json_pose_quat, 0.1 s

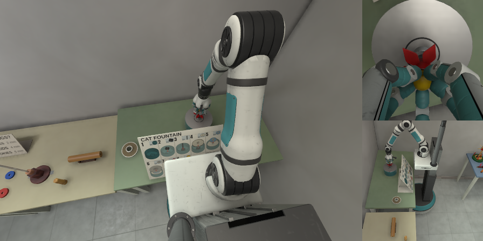R 497 -36 186, 0 0 -100, 97 26 0, 17, tips 0 -16 146, 15 -4 147, 10 13 147, -10 14 146, -16 -5 147. Base. Head -10 60. Camera 8 175 956, 49 -9 -87, -17 -98 0
{"arm": {"position": [0.497, -0.036, 0.186], "rotation": [0.001, 0.609, 0.794, 0.001], "gripper": 0.017, "thumb": [0.000, -0.016, 0.146], "index": [0.015, -0.004, 0.147], "middle": [0.010, 0.013, 0.147], "ring": [-0.010, 0.014, 0.146], "little": [-0.016, -0.005, 0.147]}, "base": [0.000, 0.000, 0.000], "head": [-0.175, 1.045]}

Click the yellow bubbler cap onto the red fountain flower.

{"arm": {"position": [0.497, -0.036, 0.185], "rotation": [0.002, 0.608, 0.794, 0.001], "gripper": 0.018, "thumb": [0.000, -0.017, 0.146], "index": [0.016, -0.005, 0.147], "middle": [0.011, 0.013, 0.147], "ring": [-0.011, 0.014, 0.146], "little": [-0.017, -0.005, 0.147]}}
